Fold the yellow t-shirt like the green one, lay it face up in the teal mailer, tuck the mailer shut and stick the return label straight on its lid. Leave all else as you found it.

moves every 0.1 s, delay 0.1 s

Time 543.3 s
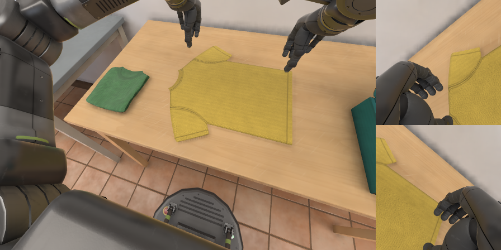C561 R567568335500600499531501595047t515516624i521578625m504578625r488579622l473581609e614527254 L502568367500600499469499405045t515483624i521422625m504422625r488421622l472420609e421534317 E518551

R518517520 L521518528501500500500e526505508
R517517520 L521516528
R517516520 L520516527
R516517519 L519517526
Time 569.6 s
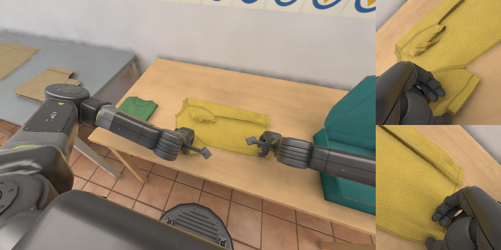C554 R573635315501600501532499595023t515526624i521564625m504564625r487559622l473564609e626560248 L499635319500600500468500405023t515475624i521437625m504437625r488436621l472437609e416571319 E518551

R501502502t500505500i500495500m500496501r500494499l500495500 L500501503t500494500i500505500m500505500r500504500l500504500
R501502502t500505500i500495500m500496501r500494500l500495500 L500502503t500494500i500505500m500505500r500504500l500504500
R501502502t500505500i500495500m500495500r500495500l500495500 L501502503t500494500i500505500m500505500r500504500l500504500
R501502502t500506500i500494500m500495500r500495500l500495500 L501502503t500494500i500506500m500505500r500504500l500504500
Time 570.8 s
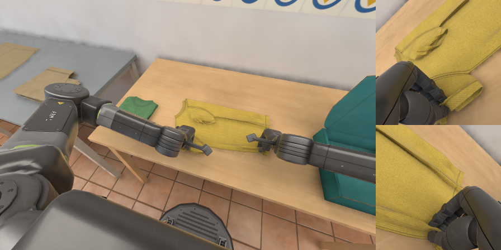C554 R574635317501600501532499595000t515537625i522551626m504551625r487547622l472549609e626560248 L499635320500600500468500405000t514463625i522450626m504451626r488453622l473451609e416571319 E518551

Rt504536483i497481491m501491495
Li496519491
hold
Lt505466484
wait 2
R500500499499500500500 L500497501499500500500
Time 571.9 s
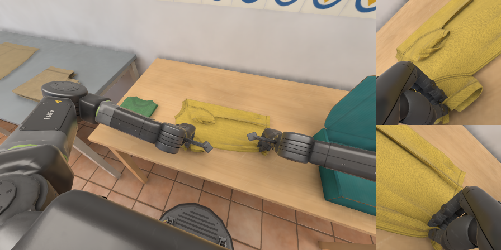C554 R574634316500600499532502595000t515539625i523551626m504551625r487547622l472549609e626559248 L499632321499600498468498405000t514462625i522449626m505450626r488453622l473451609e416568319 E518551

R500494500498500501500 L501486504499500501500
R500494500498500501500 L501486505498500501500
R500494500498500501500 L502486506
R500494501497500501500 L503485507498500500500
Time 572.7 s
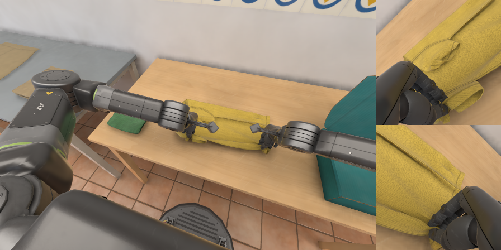C554 R574630317497600491532509594000t515539625i523551626m504551625r487547622l472549609e626556249 L501621327497600492468491406000t514462625i522449626m505450626r488453622l473451609e417562321 E518551

R501494503497500501500 L504485513497500501500
R500495503497500501500 L505486515497500501500
R501495503497500501500 L506486516497500501500
R502496503496500501500 L506488517496500501500
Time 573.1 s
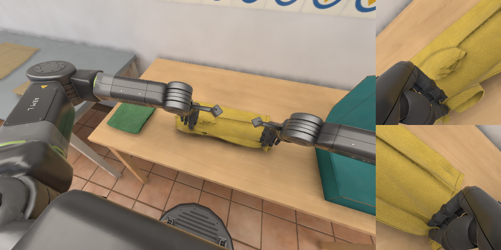C554 R575628319495599486532515594000t515539625i523551626m504551625r487547622l472549609e625554250 L504614334495599486468486406000t514462625i522449626m505450626r488453622l473451609e419556323 E518551

R502497504495500501500 L506489518495500501500
R502497505495500502500 L506491520495500502500
R501497506495500502500 L507492521495500502500
R501498506495500502500 L507495521495500502500
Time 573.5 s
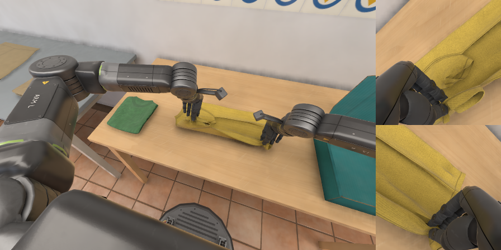C554 R576627321493597479531522592000t515539625i523551626m504551625r487547622l472549609e624552252 L506610342493597479469478408000t514462625i522450626m505450626r488453622l473451609e422554324 E518551

R502499506495500502500 L506498521495500501500
R502500506495500502500 L506502520495500501500e514498504
R502501506495500501500 L506505520496500502500
R502501506495500501500 L507506519496500502500
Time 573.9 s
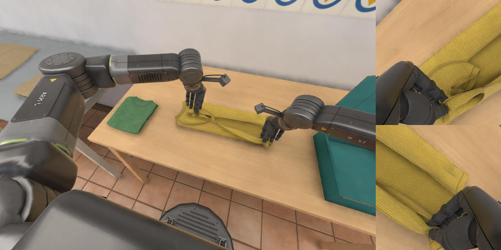C554 R576628323490595472531530590000t515540625i523551626m504551625r487547622l472549609e622552255 L509611351490595472469470410000t514462625i522450626m505450626r488453622l473451609e428553326 E518551

R502502505495500501500 L506508518495500502500
R501502505495500502500 L505509517496500501500
R501502504496500502500 L505510515496500501500
R501502504496500501500 L504511514496500501500
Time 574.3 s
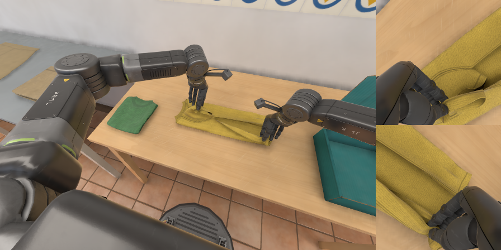C554 R577629325488593465530537588000t515540625i523551626m504551625r487547622l472549609e621552257 L511615357488593466470464412000t514462625i522450626m505450626r488453622l473451609e433555327 E518551

R501502504496500501500 L504512513497499501500
R501502504496500501500 L504513512497499501500
R501502503497500501500 L503513510497500501500
R501502502497500501500 L503512509497500501500
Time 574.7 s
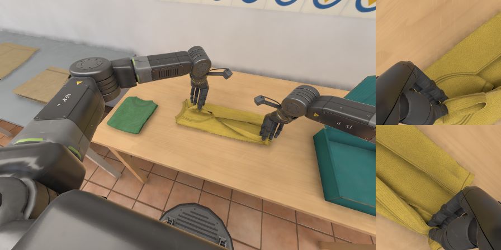C554 R577630327486590460529543586000t515540625i523551626m504551625r487547622l472549609e618554260 L513621363487591460471458414000t514462625i522450626m505450626r488453622l473451609e441559327 E518551

R501502502497500501500 L502511507497500501500
R501502502497500501500 L502510506497500501500
R501502502497500501500 L502510505498500501500
R500502502497500501500 L501510505498500501500
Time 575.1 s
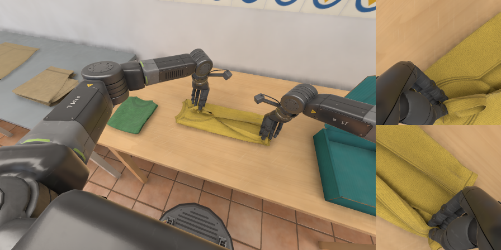C554 R578631328485589456528546584000t515540625i523551626m504551625r487547622l472549609e617554262 L514625365485589456472454416000t514462625i522450626m505450626r488453622l473451609e445561327 E518551

R500502502 L501509504498500501500
R500502501498500501500 L500508503498500501500
R500501500498500501500 L500507502498500501500
R500500500 L500504501
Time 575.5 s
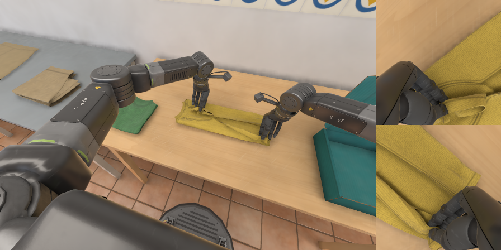C554 R578632329483586453527550582000t515540625i523551626m504551625r487547622l472549609e615556264 L515630367484587453472450418000t514462625i522450626m505450626r488453622l473451609e450563327 E518551

hold
hold
hold
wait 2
R500499499504500498500t503529486i496484493m501494496r500502500l500501500 L499499499505500498500t504470486i497516492m500508495r500498500l499498501
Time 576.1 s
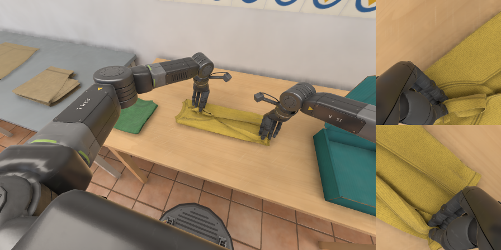C554 R578632329483586452527550582000t515540625i523551626m504551625r487547622l472549609e615556264 L515630367484587453473450418000t514462625i522450626m505450626r488453622l473451609e450564327 E518551

R500499498509500496500t502512494i498500499m500503499r499510501l499507501 L498499499509500497500t502486494i498503498m499497498r499490501l499494501e483497500
R500498498512500495500t500492499i497513500m500511500r499515501l499519501 L497499499511501496500t501507499i499488500m500485499r500484501l499483501
R500498498512500496500t500484500i496517500m500515500r500516500l500519500 L498498499512501496500t501515500i499485500m500480501r500482501l500480500
R500498499512500496500t500481501i498518499m500514500r501510499l501513499 L498499499512500496500t501518500i499483499m501485500r501490499l501487499
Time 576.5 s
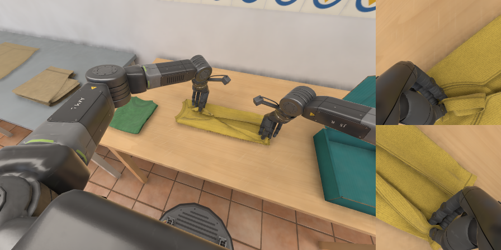C554 R579632329488592464530538588006t515538623i522558626m504558625r486559622l471562610e619555260 L515630368487592464470462413006t515463624i521443626m504441625r487440622l471439610e443563327 E518551

R500499499512500496500t500490501i499508500m500509501r501508499 L499500499512500495500t500510501i500490500m500494500r500493499l501494499
R500499500513500496500t500498500e506498492 L499500500512500495500t500502500i500497500l501498499
R500499500513500496500m500501500 L499499500513500496500l500498500
R500499501513500496500i500499500 L499499500513500496500
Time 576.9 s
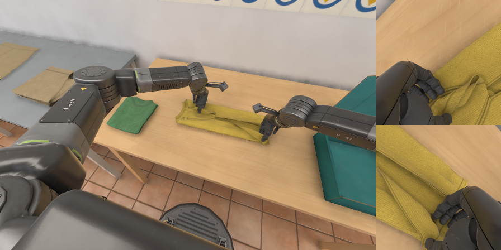C554 R579633330494598481531520593031t515524624i521570626m504570625r488569621l472571609e621554256 L515630369494598481468480407030t515476624i521431625m504431625r488431622l473429609e436563326 E518551

R501499501513500495500m500499500 L500500501513500496500e490501498
R501500501513500495500 L500501502512500496500
R501500502512500496500 L501499503513500495500
R501500502512500496500 L500500502513500495500
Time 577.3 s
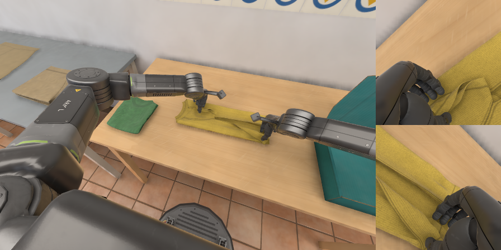C554 R580633331501600500532500595030t515525624i521569626m504569625r488569621l472571609e623557253 L515631371499600499468499405029t515475624i521431625m504431625r487430622l472428609e432565325 E518551

R501499503512500496500 L501499503512500496500
R501499504509500497500 L500500505508500497500
R502499506506500498500 L502500507504500498500
R503499509504500499500 L502500509502500499500
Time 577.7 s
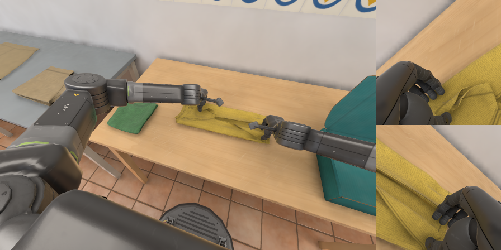C554 R581633334505599514532485594029t515525624i521569626m504569625r488569621l472571609e623560252 L516631373505599514468515406029t515475624i521431625m504431625r487430622l472428609e430568324 E518551

R503499511503500499500 L503499510502500500500
R504499511502500499500 L503499512502500500500
R503499511502500499500 L504499512502500499500
R504499511503500499500 L504499512502500499500
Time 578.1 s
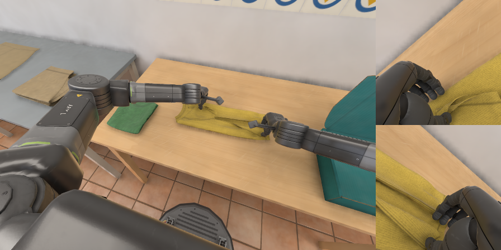C554 R582633338507598518531481593029t515525624i521569626m504569625r488569621l472571609e622561253 L517631378505599516468517407029t515475624i521431625m504431625r487430622l472428609e433568324 E518551

R503498511503500499500 L503499512502500499500e507498502
R503498510503500499500 L502499511502500499500
R503498509503500499500 L502498509502500500500
R503496507501500500500 L502496508501500500500
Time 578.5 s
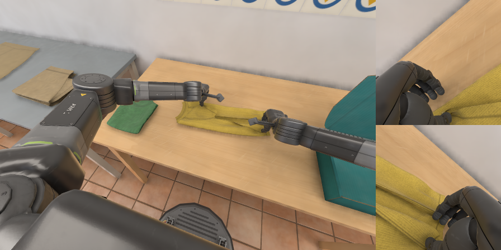C554 R584632343508597521531477592029t515525624i521569626m504569625r488569621l472571609e621562255 L519631383507598519468520407029t515475624i521431625m504431625r487430622l472428609e435568325 E518551

R502492506498500501500 L502493508499500500500
R502488505497500501500 L501490507
R502486504496500501500 L501488505498500500500
R502484502496500501500 L500487504498500501500
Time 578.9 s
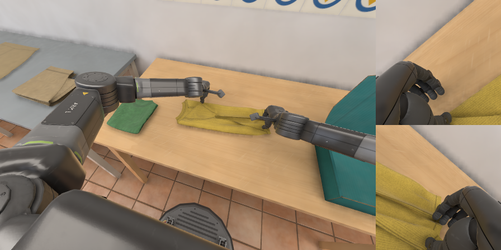C554 R585629346507598519531480593029t515525624i521569626m504569625r488569621l472571609e621559256 L520629386506598518468519407029t515475624i521431625m504431625r487430622l472428609e437566326 E518551

R502483501496500501500 L499485502497500501500
R503483499496500501500 L498484501497500501500
R503482499496500502500 L497482501496500502500
R503481498496500502500 L497481501495500502500
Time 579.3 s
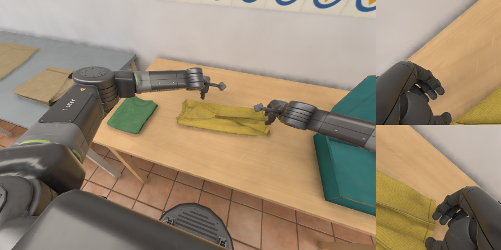C554 R586624346505599514532485594029t515525624i521569626m504569625r488569621l472571609e621555256 L519624387505599514468515407029t515475624i521431625m504431625r487430622l472428609e437563326 E518551

R504480499496500501500 L498479501496500501500
R502487499497500501500 L498487500e502489502
R500494499 L499494499499500500500e502494501
hold
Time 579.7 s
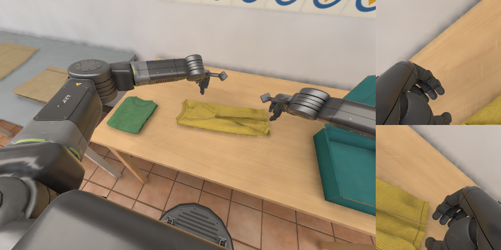C554 R587617346503600508532491594029t515525624i521569626m504569625r488569621l472571609e622550255 L518617388503600509468509406029t515475624i521431625m504431625r487430622l472428609e437558327 E518551

hold
R494501496499499500500t500502500i500496500m500497500r500498500l501497500
R489503492499498500500t500504500i500494500m500495500r500495500l501494500
R484506489498497500500t500504500i500494500m500495500
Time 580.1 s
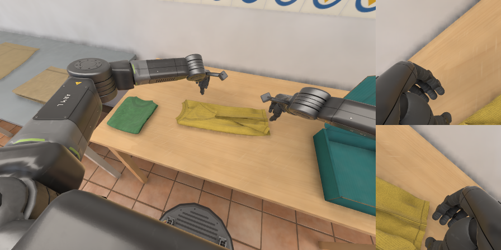C554 R586618345503600507531492595026t515526624i521567626m504567625r488568621l472569609e622550255 L519617388503600508468509406029t515475624i521431625m504431625r487430622l472428609e437558327 E518551

R483509488498496501500t500504500i500494500m500495500r500495500l500495500
R483512489498496501500t500504500m500496500r500495500
R484513490497496501500
R486515492497496501500t500501500e496503506
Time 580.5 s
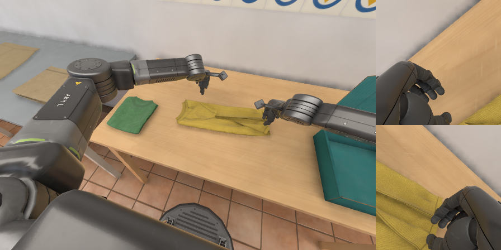C554 R579622341501600505526495596015t515531624i521560626m504561625r488562621l473563609e621552256 L519617388503600508468509406029t515475624i521431625m504431625r487430622l472428609e437558327 E518551

R489516494497496501500t500503499i500498499m500498499
R491515496498497500500t500501500i500500499m500499500
R493513497498498500500t500501500i500499500
R496508498t500505499i500498500m500499500
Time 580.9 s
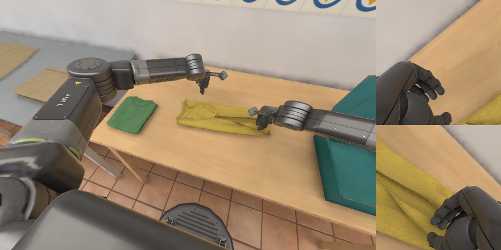C554 R575629338501600501521499598011t516533624i521559625m504559625r488560621l473563609e620554258 L519617387503600508468509406029t515475624i521431625m504431625r487430622l472428609e437558327 E518551

Rt500509498i500493499m500498499r500493500l500493500
Rt499499501i500502500m500501500r500500501l500499500
Rr500502500l500501500
hold
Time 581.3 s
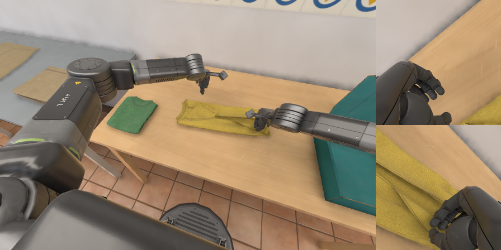C554 R574630338500600500521500598007t515536624i521557625m504559625r487558622l472560609e620554259 L519617387503600508468509406029t515475624i521431625m504431625r487430622l472428609e437558327 E518551

hold
hold
R500501499502500500500
R499504498504499499500
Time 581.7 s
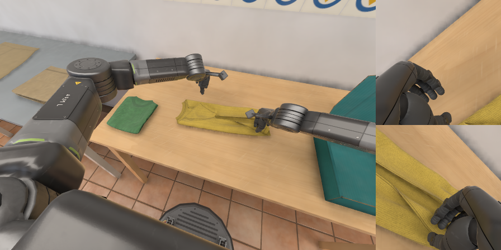C554 R574630338500600501521499598012t515533625i521560625m504560625r487561622l472562610e620555258 L518617387503600508468509406029t515475624i521431625m504431625r487430622l472428609e437558327 E518551

R499506497505499499500
R499506497505500499500
R499505498505500499500
R499505498504500500500
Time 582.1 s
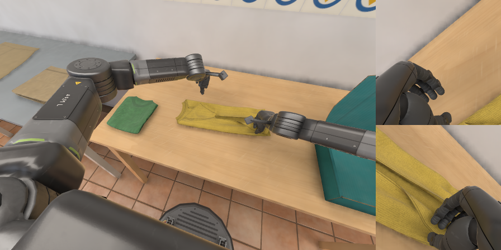C554 R574633338502600507520493598012t515533625i521560625m504560625r487561622l472562610e620557257 L518617387503600508468509406029t515475624i521431625m504431625r487430622l472428609e437558327 E518551

R499503498503500500500i501500500
hold
hold
hold
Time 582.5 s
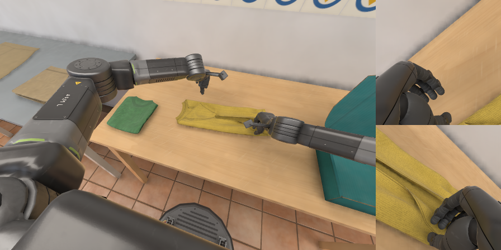C554 R574634338502599511520489597012t515533625i521560625m504560625r487561622l472562610e621559256 L519617388503600508468509406029t515475624i521431625m504431625r487430622l472428609e437558327 E518551

hold
hold
R500500499
hold
Ri499500500
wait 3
Ri500500501
hold
hold
Ri501501500
hold
R500500500499500500500t500496500i501506500m500506501r500504500l500505500
R500500502498500500500t500490499i500513499m500513500r500509500l501508500
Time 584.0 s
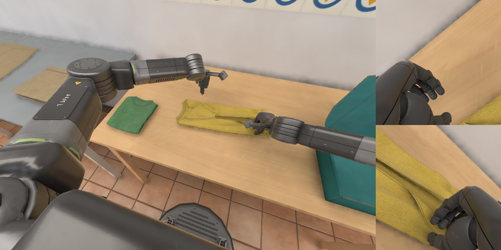C554 R574634338502599511520489597012t515533625i521560626m504560625r487561622l472562610e621559256 L519617388503600508468509406029t515475624i521431625m504431625r487430622l472428609e437558327 E518551

R500500503497500500500t501485500i500520499m500518500r500515500l500510500
R500499504t501483500i500525498m500521499r500517500l500515500
R500499504498500500500t500483500i500527497m500526498r500513500l500520499
R501499504t500486500i500523497m500524497r500513500l500516499
